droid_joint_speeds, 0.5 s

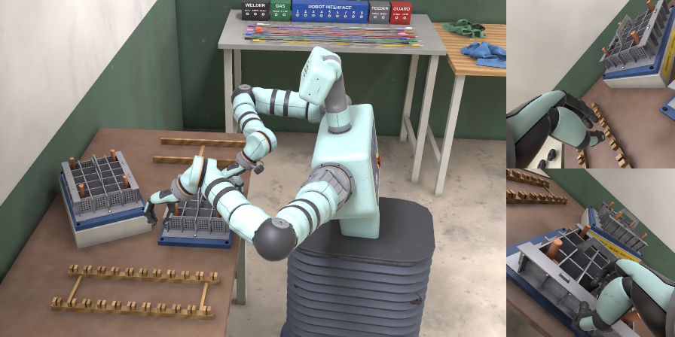R joints 100 31 -75 128 92 -118 152, 387 56 73, -1 12 -99, 99 11 0, 18, tips 14 18 91, 14 61 91, 5 37 62. L joints 57 99 -30 127 91 -81 84, 503 334 167, 14 2 -99, -98 -12 -14, 14, tips 12 -26 105, 17 -52 105, 3 -52 105. Torso joints 179. Base. Camera 18 1536 1105, 17 -84 -52, -98 -20 0

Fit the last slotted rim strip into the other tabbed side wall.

[0.22, 0.37, 0.34, 0.10, 0.50, -0.02, -0.20, 0.56, -0.001, -0.014, 0.007, -0.001, 0.015, 0.006, 0.000, 0.000, 0.000, 0.01, -0.01, 0.00, 0.00, 0.00, -0.01, 0.01, 0.82, 0.000, 0.000, 0.000, 0.000, 0.000, 0.000, 0.000, 0.000, 0.000, 0.000, 0.000, 0.000, 0.000]
